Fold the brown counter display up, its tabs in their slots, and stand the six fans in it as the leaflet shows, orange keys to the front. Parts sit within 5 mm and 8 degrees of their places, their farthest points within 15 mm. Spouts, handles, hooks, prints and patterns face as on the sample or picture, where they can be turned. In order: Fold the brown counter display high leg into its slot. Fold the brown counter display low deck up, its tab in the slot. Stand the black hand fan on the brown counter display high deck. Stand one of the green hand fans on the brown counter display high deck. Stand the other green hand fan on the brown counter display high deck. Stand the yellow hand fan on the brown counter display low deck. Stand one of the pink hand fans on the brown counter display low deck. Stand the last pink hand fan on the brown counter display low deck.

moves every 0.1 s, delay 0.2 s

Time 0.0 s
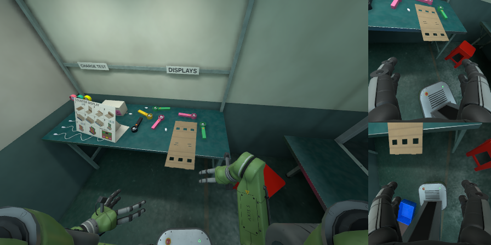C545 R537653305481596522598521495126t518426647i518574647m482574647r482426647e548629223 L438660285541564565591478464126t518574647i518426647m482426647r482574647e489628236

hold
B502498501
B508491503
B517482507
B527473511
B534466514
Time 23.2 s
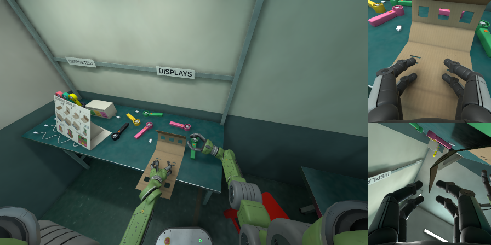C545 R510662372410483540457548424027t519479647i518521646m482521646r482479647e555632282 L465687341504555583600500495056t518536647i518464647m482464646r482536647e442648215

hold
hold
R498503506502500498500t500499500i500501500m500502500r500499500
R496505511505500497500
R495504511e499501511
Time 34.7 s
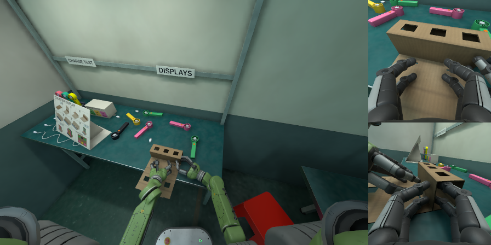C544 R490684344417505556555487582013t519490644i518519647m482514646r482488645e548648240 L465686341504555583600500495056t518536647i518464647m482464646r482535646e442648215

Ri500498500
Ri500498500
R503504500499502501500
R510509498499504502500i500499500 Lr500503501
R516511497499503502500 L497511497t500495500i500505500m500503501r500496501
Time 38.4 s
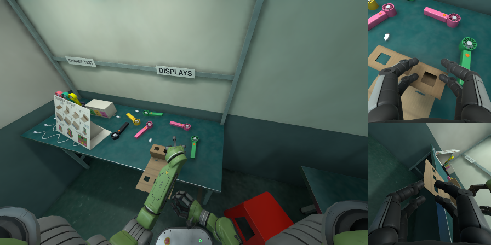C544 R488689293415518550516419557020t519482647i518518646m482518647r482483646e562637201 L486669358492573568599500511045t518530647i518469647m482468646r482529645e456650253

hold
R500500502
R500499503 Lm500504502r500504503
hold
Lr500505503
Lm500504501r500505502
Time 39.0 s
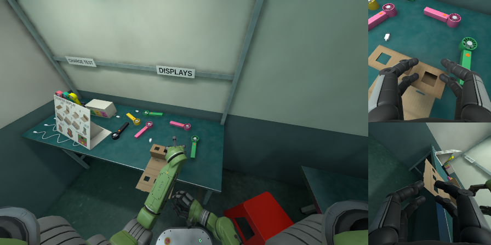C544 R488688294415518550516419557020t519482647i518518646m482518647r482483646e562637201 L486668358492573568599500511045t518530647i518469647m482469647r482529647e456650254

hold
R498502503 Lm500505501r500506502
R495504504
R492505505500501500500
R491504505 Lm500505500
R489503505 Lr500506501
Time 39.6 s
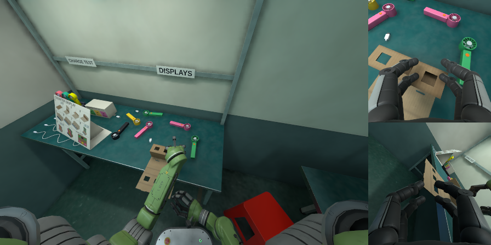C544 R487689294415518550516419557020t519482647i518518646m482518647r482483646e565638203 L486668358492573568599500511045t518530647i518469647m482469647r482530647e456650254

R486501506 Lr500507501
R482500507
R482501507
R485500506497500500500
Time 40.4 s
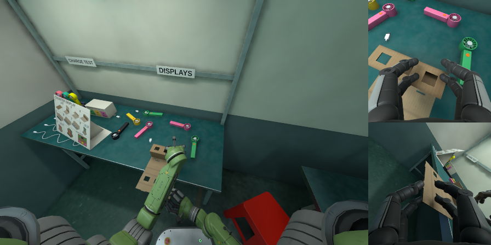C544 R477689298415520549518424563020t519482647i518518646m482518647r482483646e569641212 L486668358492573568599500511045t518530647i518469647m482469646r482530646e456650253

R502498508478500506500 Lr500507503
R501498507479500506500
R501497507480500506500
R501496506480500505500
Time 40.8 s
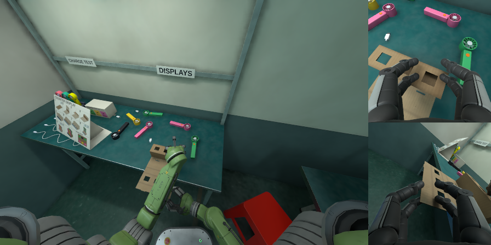C544 R477689300413526542524448582020t519482647i518518646m482518647r482482646e563639212 L486668358492573568599500511045t518530647i518469647m482469647r482530646e456650254

R502496507481500505500
R502498507481500505500
R502498508482500505500r500501500e488497510 Lr500508502e497502495
R502498508481500505500
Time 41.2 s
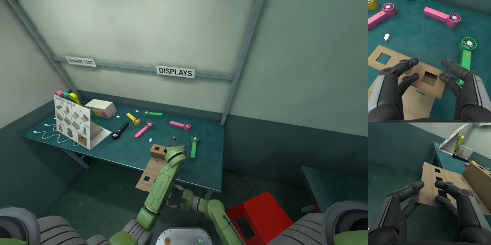C544 R478687301411530534527473593020t519482647i518518646m482518647r482481647e559639215 L486668358493573568599500511045t518530647i518469647m482469647r482530647e456650254

R502499509481500505500m500501500
R502500509481500505500r500504499
R502500510480500505500r500505499 Lr500508502
R502500511480501505500
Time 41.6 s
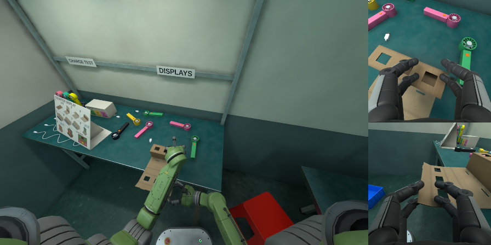C544 R478685303408530526527499596020t519482647i518518646m482516646r482479647e554638219 L486669358493573568599500511045t518530647i518469647m482469647r482530647e456650254

R503500512481501505500m500503501r500507498
R503500512482500505500m500505501r500508498
R503500514483500504500r500509497 Lr500509502
R503500515487501503500m500508502r500511497
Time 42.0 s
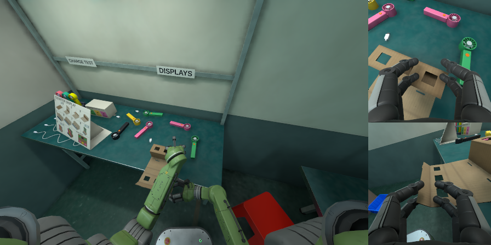C544 R479685306406529518526525593020t519482647i518518646m482514645r482477648e551639226 L486669359493573568599500511045t518530647i518469647m482469647r482530647e456650254

R503500515495501501500m500510503r500512497
R503500515503501499500m500513504r500515496
R503499515510501498500m500513503r500517495
R502499515515501497500m500509502r500521494
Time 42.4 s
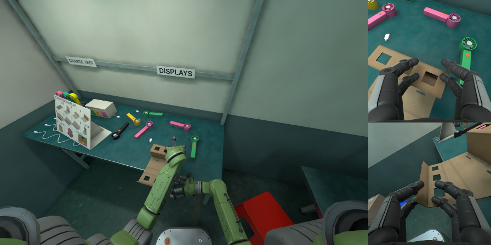C544 R480684310405529514525538589020t519482647i518518646m482514645r482473649e550640230 L486669359493573568599500511045t518530647i518469647m482470647r482530647e456650254

R502501513518500496500m500501500r500523493
R501502511519500495500m500495499r500524493 Lm500504500
R501504510520501495500m500494499r500525492
R501505509519501495500r500526491
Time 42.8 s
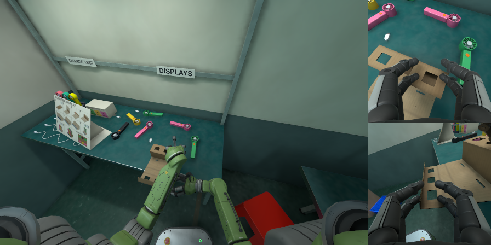C544 R481684313407531520526518595020t519482647i518518646m482524648r482473648e551640229 L486669359493573568599500511045t518530647i518469647m482470647r482530647e456650254

R501505507516501496500r500526491
R501505505512500497500r500520492
Rr500509497
R500503502503500499500r500501500 Lr500509502
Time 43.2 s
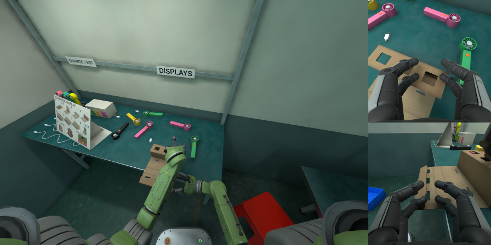C544 R482685315409531528528494596020t519482647i518518646m482519647r482495641e551641226 L486669358493573568599500511045t518530647i518469647m482469646r482530646e456650254

Rr500497502
R499501501500500500500r500493504
R499498500497500501500r500490505
R499493497495500502500r500487505
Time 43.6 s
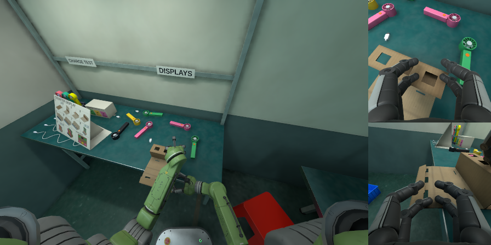C544 R482686315410531529527490596020t519482647i518518646m482519647r482498640e551641226 L486669358493573568599500511045t518530647i518469647m482469646r482530646e456650253

R498487495493500502500r500486505 Lr500510502
R500484494493500502500r500487504
R507485495r500489503
R516490496
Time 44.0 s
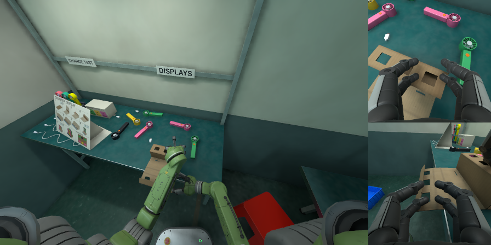C544 R481681313409532527528498596020t519482647i518518646m482519647r482486646e551639224 L486669358493573568599500511045t518530647i518469647m482469646r482530646e456650253

R522495495r500499500 Lm500504501
R522501492500500501500r500502499
R514508488r500503499
R504512485
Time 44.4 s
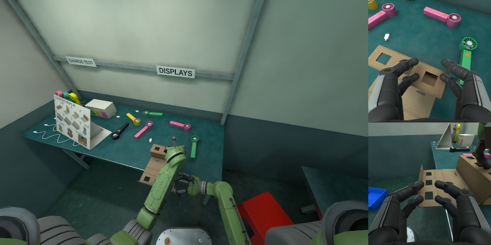C544 R488678310409531526528500596020t519482647i518518646m482519647r482479648e549637219 L486669358493573568599500511045t518530647i518469647m482470646r482531646e456650253

R497514483
R495512485r500501500 Lr500510503
R497507492
Lm500504501
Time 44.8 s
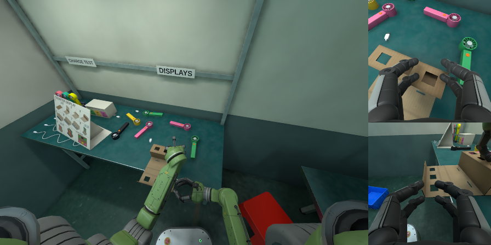C544 R490682303409531526528500596020t519482647i518518646m482519647r482481647e549636214 L486669358493573568599500511045t518530647i518469647m482470646r482531646e456650253

hold
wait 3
R500501503
R500502503
hold
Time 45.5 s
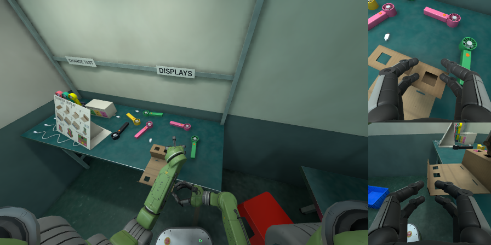C544 R489683301409531526528500596020t519482647i518518646m482519647r482482647e549636214 L486669358493573568599500511045t518530647i518469647m482470647r482530647e456650253

R500501502
hold
R500501502499500500500
R501502503492500502500
R501503505483500505500 Lm500503501
R501503506479500506500
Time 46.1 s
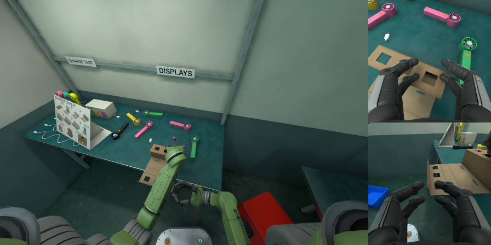C544 R489683301409531526528501596020t519482647i518518646m482519647r482482647e549637214 L486669358493573568599500511045t518530647i518469647m482470647r482530647e456650253

R500503507480500505500
R495502506486500503500
R489501506
R483501506498500500500 Lr500511502
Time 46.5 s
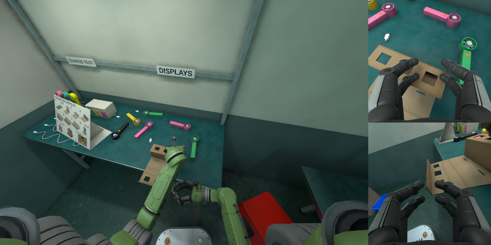C544 R489684303406530518527529592020t519482647i518518646m482519647r482482647e549638221 L486669358493573568599500511045t518530647i518469647m482470647r482530647e456650253

R481501508
R482501508
R487503507501500500500
R493502509499500501500
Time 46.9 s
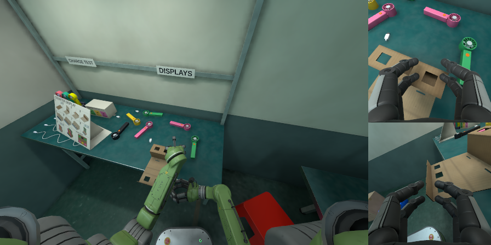C544 R482684305406530517527532591020t519482647i518518646m482519647r482482647e551639224 L486669358493573568599500511045t518530647i518469647m482470647r482530647e456650253

R499501510496500501500
R502500511493500502500
R503501511492500502500
R503500511497500501500
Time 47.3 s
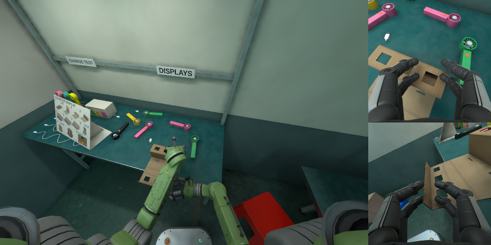C544 R480684307406529516526535590020t519482647i518518646m482519647r482481647e551640228 L486669358493573568599500511045t518530647i518469647m482470647r482530647e456650253

R503499511504500499500r500503499
R503498511510500497500m500501500
R503499511514500496500 Lm500502500
R502501509516500495500r500506498
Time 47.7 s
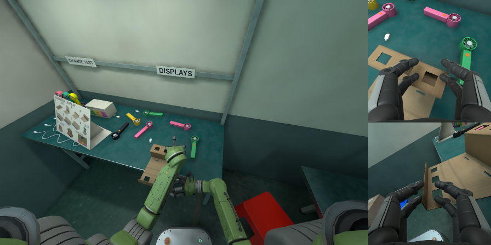C544 R481684311406529515526536590020t519482647i518518646m482518647r482479648e550640230 L486669358493573568599500511045t518530647i518469647m482470647r482531647e456650253

R502503508518500495500r500507498
R502504507519500495500r500509497
R501506506518501495500r500511497
R501506505515501496500r500513497
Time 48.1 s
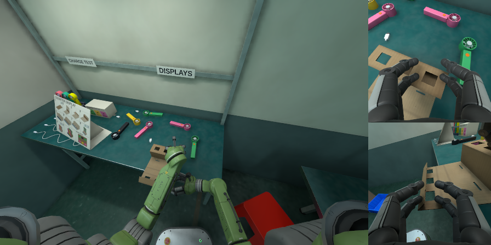C544 R481684314408531522527512596020t519482647i518518646m482518647r482476648e551641228 L486669358493573568599500511045t518530647i518469647m482469646r482530646e456650254

R501506504512500496500r500514496
R501505504507500498500r500514496
R501504503503500499500r500513496 Lm500502501
Rr500511497
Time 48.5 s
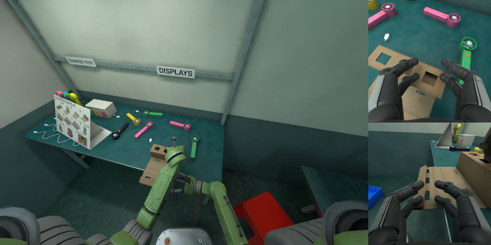C544 R482685315409531529527491596020t519482647i518518646m482518647r482480647e551641226 L486669358493573568599500510045t518530647i518469647m482469646r482530646e456650253

R501502502r500508498
R500500500498500500500r500504499
R499497497495500501500r500500501 Lr500512503
R497494492493500502500r500498501
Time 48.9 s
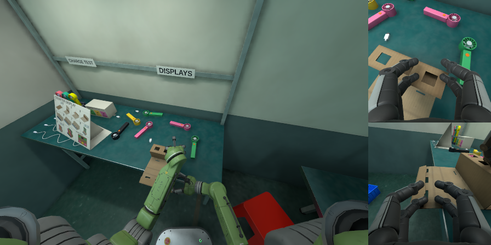C544 R482686315409531529527490596020t519482647i518518646m482518647r482490644e551641225 L486669358493573568599500511045t518530647i518469647m482469646r482530646e456650253

R496493486492500502500r500495501
R495496482r500492502
R494501480497500501500r500491502 Lm500503502
R496504481r500492502
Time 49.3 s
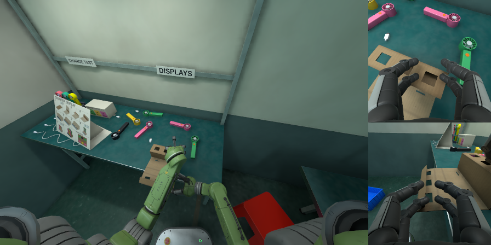C544 R480682311409531527528499596020t519482647i518518646m482518647r482490644e553639222 L486669358493573568599500510045t518530647i518469647m482469646r482530646e456650253

R498504484r500492502
R507503490r500494502 Lm500502501r500512502
R517502495r500495502
R524501498
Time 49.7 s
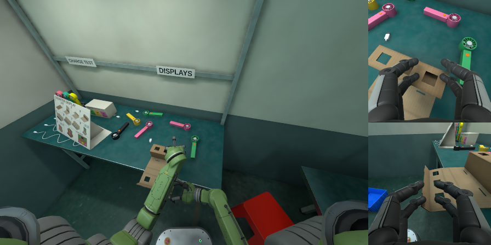C544 R479683303409531527528500596020t519482647i518518646m482518647r482482646e555638216 L486668358493573568599500511045t518530647i518469647m482470647r482531647e456650254

R525501499
R517501500r500502500
Rr500503499
Rr500503499
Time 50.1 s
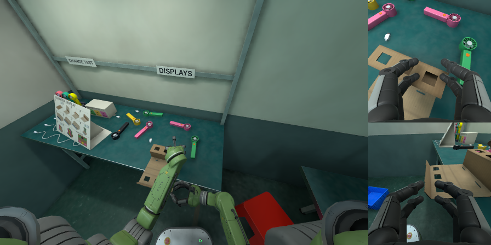C544 R489683301409531527528500596020t519482647i518518646m482518647r482478648e550637213 L486668358493573568599500511045t518530647i518469647m482470647r482531647e456650254

Lm500501501
Lm500501500
R501503503494499501500
R500506503487499503500
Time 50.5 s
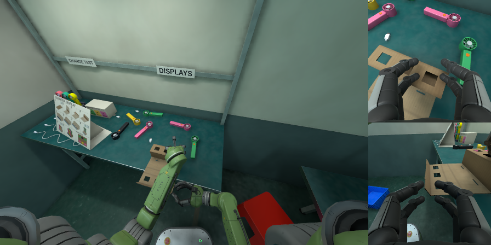C544 R489683301409531526528500596020t519482647i518518646m482518647r482481647e550637213 L486668358493573568599500511045t518530647i518469647m482470647r482531647e456650253

R496506504487500504500
R492505505492500502500
R486503506496500501500
R482501507
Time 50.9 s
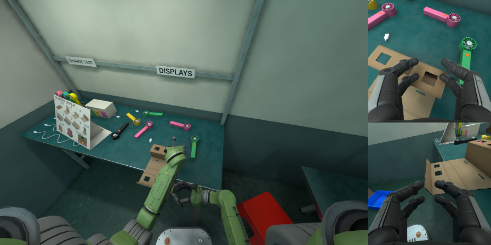C544 R488685301407531521527515595020t519482647i518518646m482518647r482481647e550638217 L486669358493573568599500510045t518530647i518469647m482469646r482530646e456650253

R481501507
R484502508
R490502510497500501500 Lr500513502
R497502510493500502500
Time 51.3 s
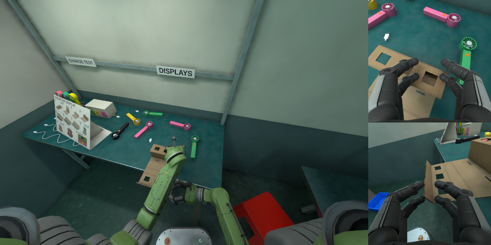C544 R480685304407531521527517595020t519482647i518518646m482518647r482481647e553639221 L486669358493573568599500510045t518530647i518469647m482469646r482530646e456650253

R501500511489500503500 Lm500501501
R503500511486500503500r500501500
R503500512486500503500
R503500511488500503500
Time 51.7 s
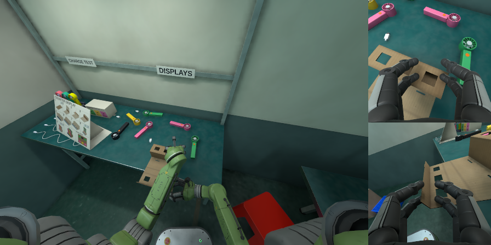C544 R480685307406530517526531592020t519482647i518518646m482518646r482481647e551640226 L486669358493573568599500511045t518530647i518469647m482470646r482531646e456650253

R503500511496500501500 Lm500501502
R503500511504500499500m500505501r500503499
R502500511512500497500m500506501
R502500510516500496500m500505501r500505499
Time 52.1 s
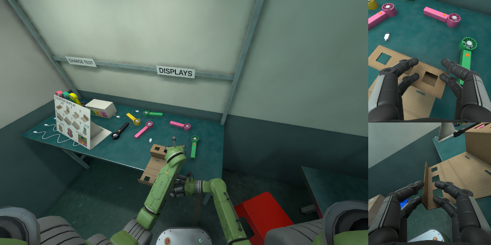C544 R481685311405529515525537589020t519482647i518518646m482516646r482479647e550641230 L486669358493573568599500511045t518530647i518469647m482470646r482531646e456650253

R502500509519500495500m500501500
R502501508520500495500m500499500r500507498
R501503507520501494500r500509497
R501505507519501494500r500511497
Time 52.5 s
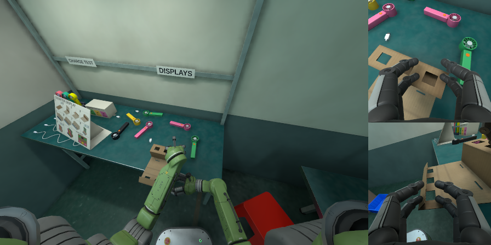C544 R481684313407531522526512596020t519482647i518518646m482519647r482476648e551641228 L486669358492573568599500511045t518530647i518469647m482470647r482531646e456650254

R501506505517500495500r500513496 Lr500512503
R501506504515500496500r500514496 Lm500500501
R501505503510500498500r500514496
hold
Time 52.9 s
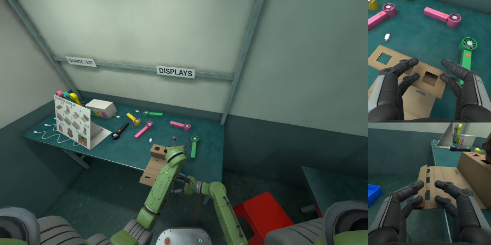C544 R482686314410531529527487596020t519482647i518518646m482518646r482480647e552642225 L486669358493573568599500511045t518530647i518469647m482470647r482531647e456650254

Lm500500501
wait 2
R500500502496500500500r500505499
R500497501492500501500r500504499
R499494497490500503500
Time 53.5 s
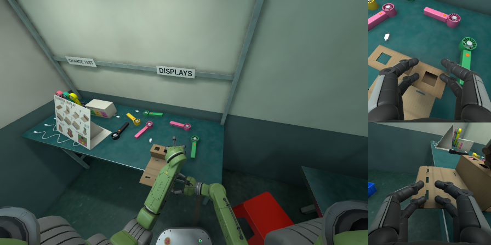C544 R482686314410530530527484595020t519482647i518518646m482518646r482485646e552642225 L486669358493573568599500511045t518530647i518469647m482470647r482530647e456650254

R498494494490500503500r500500499 Lm500499501
R497496489492500502500r500498500 Lr500513502
R496498486r500495502
R495502483498500500500r500494502
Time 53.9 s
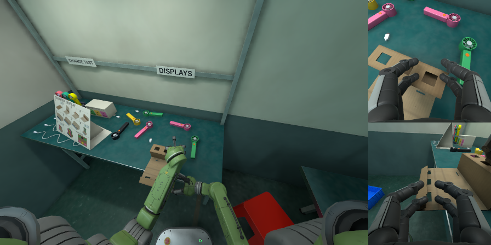C544 R481683312409531527527497596020t519482647i518518646m482518646r482490644e552640224 L486669358493573568599500511045t518530647i518469647m482469647r482530647e456650253

R496504482r500493503
R498504485r500493503
R502503490r500493502
R511502495r500495501 Lm500500501
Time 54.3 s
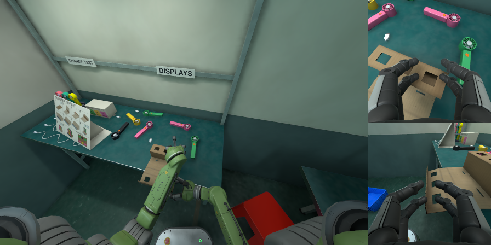C544 R479683305409531526527500596020t519482647i518518646m482518646r482485646e554639218 L486668358493573568599500511045t518530647i518469647m482469646r482530647e456650253

R520502497
R524501499r500501500e487494493 Le498502496
R522501499r500502499
R513501500 Lr500514502
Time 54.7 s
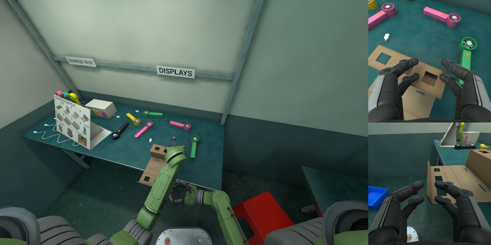C544 R485683302409531526527500596020t519482647i518518646m482518646r482479647e552637214 L486669358493573568599500511045t518530647i518469647m482469646r482530646e456650253

hold
Rr500501500
hold
R500501503498500501500
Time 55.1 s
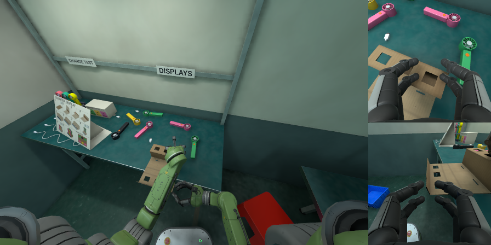C544 R489683301409531526527500596020t519482647i518518646m482518646r482481646e549636214 L486669358493573568599500511045t518530647i518469647m482470646r482531646e456650253

R501502504490500503500
R501504505482500505500
R496504506480501506500 Lm500499502
R491503507484501505500
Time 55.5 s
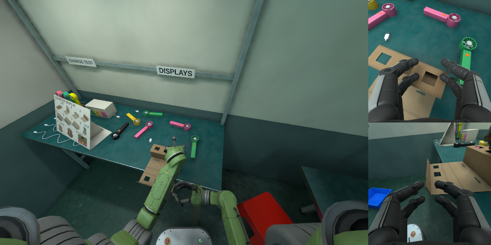C544 R489684302407531522527513595020t519482647i518518646m482518646r482482647e549637217 L486669358493573568599500511045t518530647i518469647m482470646r482531646e456650253

R485502507491500502500
R481501508
R481502509
R485502510
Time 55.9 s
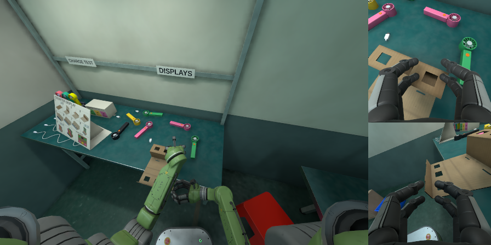C544 R483684304406530518526528592020t519482647i518518646m482518646r482482647e551638222 L486669358493573568599500511045t518530647i518469647m482470647r482531646e456650253

R493503510496500501500
R499502511492500502500
R503501512490500503500
R503500513492500502500 Lr500514503
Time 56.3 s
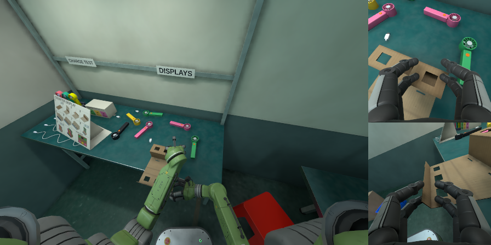C544 R480685307406529516526533591020t519482647i518518646m482517646r482481647e551640227 L486669358493573568599500511045t518530647i518469647m482470647r482531646e456650254

R503500513500500500500m500504501
R503499512508501498500m500506502
R502499511515501496500r500503499
R502500510518500495500
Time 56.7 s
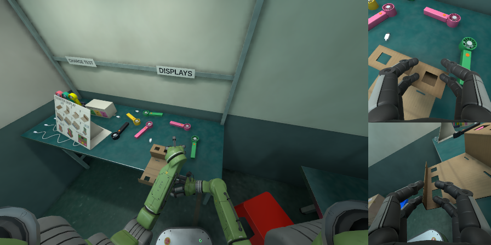C544 R481684311406529516526534590020t519482647i518518646m482517646r482479647e550640230 L486668358493573568599500511045t518530647i518469647m482470647r482530647e456650253

R502502508519500495500m500500499r500506499 Lm500498501
R502503507520500495500m500499499r500508498
R501505506520500494500r500510498 Lr500514502
R500506505519501494500r500512497
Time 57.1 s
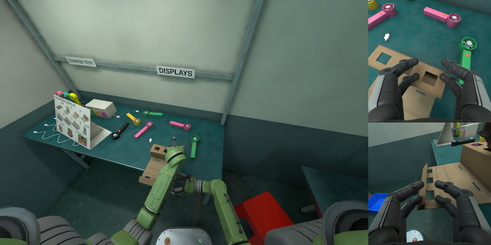C544 R482685313408530524527507596020t519482647i518518646m482519646r482475648e551641227 L486669358493573568599500511045t518530647i518469647m482470647r482530647e456650254

R500506504515501496500r500513497
R501505503510500497500r500513496
R501503503506500498500r500513496
R501503502502500499500
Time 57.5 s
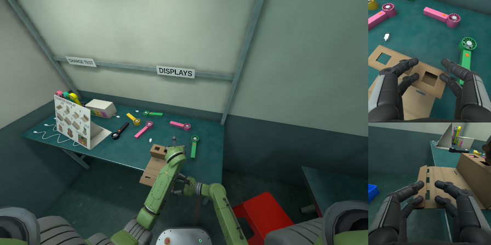C544 R481686314410530531527485595020t519482647i518518646m482518646r482481647e552641225 L486669358493573568599500510045t518530647i518469647m482469647r482530647e456650254

R501501502498500500500
R500498501494500501500
R499495499490500503500r500504498
R499494496488500504500r500501499
